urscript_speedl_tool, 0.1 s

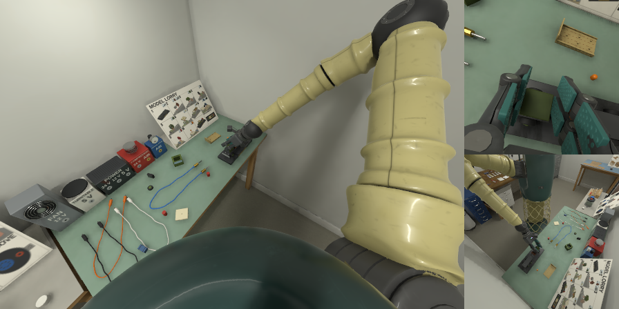R -23 626 632, -52 77 36, 57 0 82, 37. Base. Camera 1488, 0 75 66, 100 0 0

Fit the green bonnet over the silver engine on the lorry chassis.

speedl(in_tool([-0.011, 0.001, 0.010, 0.00, 0.00, 0.00]), a=5)
rq_move(193)
set_base([0.000, 0.000, 0.00])
